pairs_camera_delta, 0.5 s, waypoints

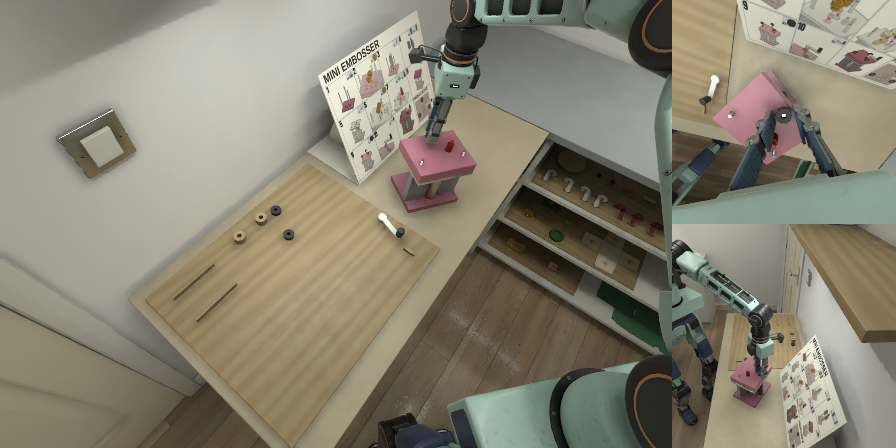R 232 -225 846, -4 55 83, 12 -82 55, 33. Base. Camera 743, 4 -56 -83

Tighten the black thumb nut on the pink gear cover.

position x=+0 y=+0 z=+0 rotation rx=+2.3 ry=-34.9 rz=-51.8 | base forward=+0 left=+0 turn_left=+0.0
